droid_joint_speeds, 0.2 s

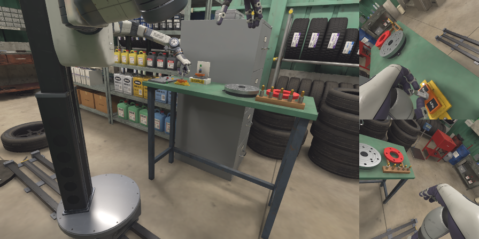R joints 91 56 -56 105 72 -97 42, 555 -285 1210, 0 0 -100, 100 0 0, 96, tips 15 -12 123, 21 106 124, 4 106 125, -13 107 122, -28 104 102. L joints 102 68 -118 96 117 -43 -41, 541 326 940, -1 1 -100, -59 81 2, 7, tips 17 -31 107, 18 -63 107, 6 -44 74, -10 -41 64, -22 -39 59. Torso joints 711. Base. Camera 228 -903 1129, 23 90 -38, 97 -22 5

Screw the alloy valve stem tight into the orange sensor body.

[0.01, -0.01, 0.00, 0.00, 0.00, -0.01, 0.01, 0.00, 0.000, 0.000, 0.000, 0.000, 0.000, 0.000, 0.000, 0.000, 0.000, 0.000, 0.000, 0.000, 0.000, 0.000, 0.000, 0.34, 0.13, -0.39, 0.50, -1.53, 0.40, 2.38, 0.92, 0.000, 0.000, 0.000, 0.000, 0.000, 0.000, 0.000, 0.000, 0.000, 0.000, 0.005, 0.005, 0.000, 0.000, 0.000, -0.001, 0.000, 0.000, 0.00]
